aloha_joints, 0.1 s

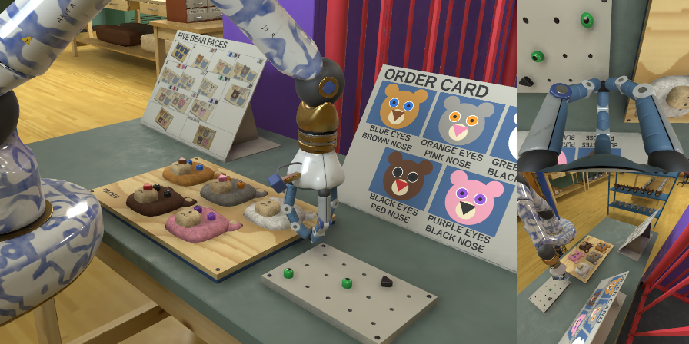R joints 44 40 11 97 -11 43 -88, 455 -293 55, 0 -1 -100, 50 87 -1, 8, tips 0 -12 146, 11 6 145, -11 6 146. Torso joints 580. Base. Camera -158 -793 488, 64 66 -38, 72 -69 0
[0.776, 0.695, 0.192, 1.701, -0.189, 0.757, -1.537, 0.06, 0.000, -0.012, 0.146, 0.011, 0.006, 0.145, -0.011, 0.006, 0.146, 0.580, 0.000, 0.000, 0.000]

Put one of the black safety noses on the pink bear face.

[0.743, 0.587, 0.201, 1.877, -0.185, 0.691, -1.488, 0.00, 0.000, 0.001, 0.139, -0.006, -0.003, 0.135, 0.006, -0.003, 0.134, 0.580, 0.000, 0.000, 0.000]
